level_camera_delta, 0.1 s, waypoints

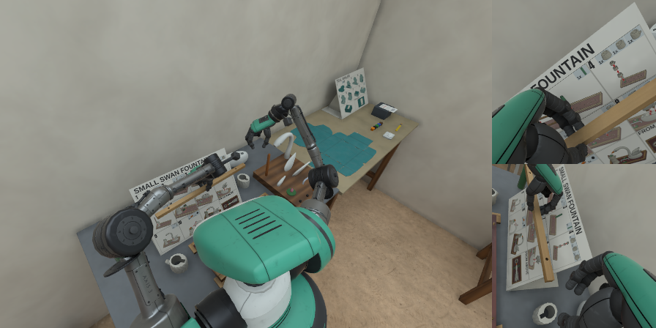R 77 615 797, 1 100 0, -100 1 -5, 31, tips 15 23 125, 23 69 125, 6 70 125, -10 40 66, -21 39 60. L -134 706 638, 0 100 0, 67 0 -74, 14, tips 15 -30 124, 24 -59 125, 6 -59 125, -10 -43 56, -22 -42 51. Base. Camera 889, 3 67 74, 100 -4 0

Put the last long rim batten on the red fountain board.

R500500501500500500501t500500500i500500500m500500500r500500500l500500499 L527515504500501500488t501488497i499505499m500506498r500500500l501500501 B500500500
